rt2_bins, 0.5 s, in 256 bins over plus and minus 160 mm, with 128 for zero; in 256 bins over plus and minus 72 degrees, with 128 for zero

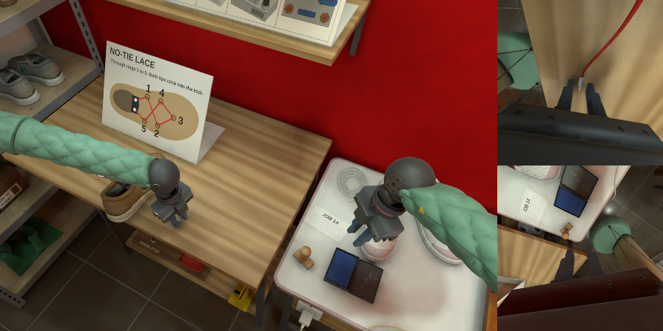R 570 -431 196, -11 24 -96, -90 -44 0, 24. L 601 44 13, -2 -6 -100, 90 -43 0, 24. Base. Camera 151 -287 928, 60 16 -79, 24 -97 -1

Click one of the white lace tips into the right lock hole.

0 128 128 128 128 128 128 200 130 132 136 116 134 128 200 128 128 128
